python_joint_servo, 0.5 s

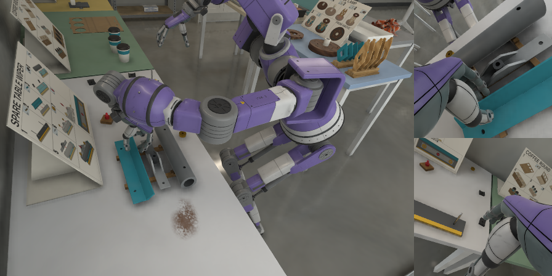R joints 60 120 -12 135 95 -51 43, 418 -316 957, 0 0 -100, 100 0 0, 96, tips 15 -12 123, 21 106 124, 4 106 125, -13 107 122. L joints 125 25 -86 60 103 -105 -130, 595 164 820, 28 7 -96, 93 22 29, 26, tips 15 -27 124, 24 -68 126, 6 -67 125, -10 -40 66. Torso joints 265. Base. Camera 568 798 1428, -23 -72 -66, -97 21 11
right.servo_j([1.047, 2.097, -0.205, 2.353, 1.658, -0.896, 0.758])
right.gripper.move(0.096)
right.move_thumb(0.015, -0.012, 0.123)
right.move_index(0.021, 0.106, 0.124)
right.move_middle(0.004, 0.106, 0.125)
right.move_ring(-0.013, 0.107, 0.122)
left.servo_j([2.180, 0.442, -1.504, 1.053, 1.792, -1.840, -2.261])
left.gripper.move(0.026)
left.move_thumb(0.015, -0.027, 0.124)
left.move_index(0.024, -0.068, 0.126)
left.move_middle(0.006, -0.067, 0.125)
left.move_ring(-0.010, -0.040, 0.066)
torso.move(0.265)
base.move(0.000, 0.000, 0.000)

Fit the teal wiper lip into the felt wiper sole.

left.servo_j([2.169, 0.443, -1.504, 1.054, 1.786, -1.831, -2.265])
left.gripper.move(0.018)
left.move_thumb(0.015, -0.032, 0.124)
left.move_index(0.024, -0.062, 0.126)
left.move_middle(0.006, -0.062, 0.125)
